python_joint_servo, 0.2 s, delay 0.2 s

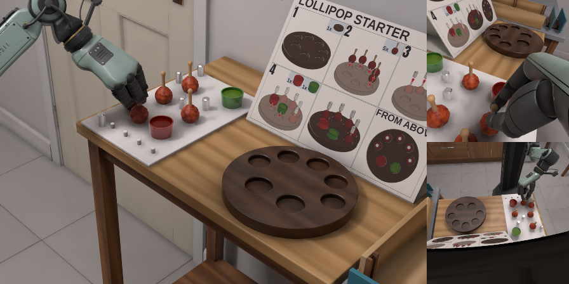R joints 24 2 119 -34 -92 81, 482 -302 915, 40 -13 -91, -31 -95 0, 0, tips 19 43 149, 22 67 150, 8 53 89, -13 49 79. Torso joints 660. Camera -548 -942 1602, 76 34 -56, 42 -91 2
arm.servo_j([0.426, 0.035, 2.084, -0.593, -1.604, 1.422])
arm.gripper.move(0.000)
arm.move_thumb(0.019, 0.043, 0.149)
arm.move_index(0.022, 0.067, 0.150)
arm.move_middle(0.008, 0.053, 0.089)
arm.move_ring(-0.013, 0.049, 0.079)
torso.move(0.660)

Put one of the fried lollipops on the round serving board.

arm.servo_j([0.448, 0.080, 2.116, -0.595, -1.667, 1.379])
arm.move_thumb(0.020, 0.052, 0.147)
arm.move_index(0.023, 0.061, 0.148)
arm.move_middle(0.009, 0.053, 0.082)
arm.move_ring(-0.013, 0.049, 0.074)
